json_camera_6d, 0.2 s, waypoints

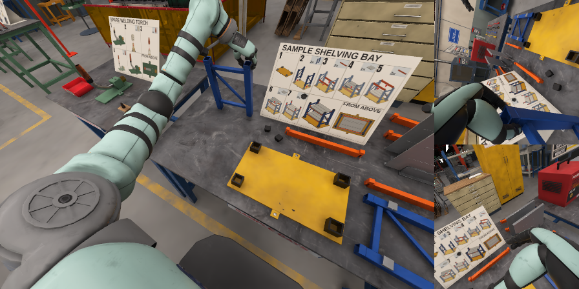R 309 -42 203, -25 -25 93, 96 4 27, 81, tips 13 -10 103, 18 89 104, 3 90 105. L 106 -269 541, 31 20 93, -87 -34 36, 10, tips 13 -23 104, 13 -54 105, 5 -38 53. Base. Head 32 43. Camera 1293, -11 -59 -80
{"right": {"position": [0.309, -0.042, 0.203], "rotation": [0.102, -0.967, -0.232, 0.962, 0.037, 0.269], "gripper": 0.081, "thumb": [0.013, -0.010, 0.103], "index": [0.018, 0.089, 0.104], "middle": [0.003, 0.090, 0.105]}, "left": {"position": [0.106, -0.269, 0.541], "rotation": [-0.389, 0.919, -0.068, -0.867, -0.341, 0.364], "gripper": 0.010, "thumb": [0.013, -0.023, 0.104], "index": [0.013, -0.054, 0.105], "middle": [0.005, -0.038, 0.053]}, "base": [0.000, 0.000, 0.000], "head": [0.552, 0.757]}

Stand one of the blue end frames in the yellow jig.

{"right": {"position": [0.308, -0.042, 0.203], "rotation": [0.101, -0.967, -0.232, 0.963, 0.037, 0.269], "gripper": 0.081, "thumb": [0.013, -0.010, 0.103], "index": [0.018, 0.089, 0.104], "middle": [0.003, 0.090, 0.105]}, "left": {"position": [0.113, -0.278, 0.550], "rotation": [-0.390, 0.919, -0.065, -0.867, -0.342, 0.361], "gripper": 0.000, "thumb": [0.014, -0.052, 0.091], "index": [0.018, -0.026, 0.091], "middle": [0.005, -0.037, 0.053]}, "base": [0.000, 0.000, 0.000], "head": [0.552, 0.757]}
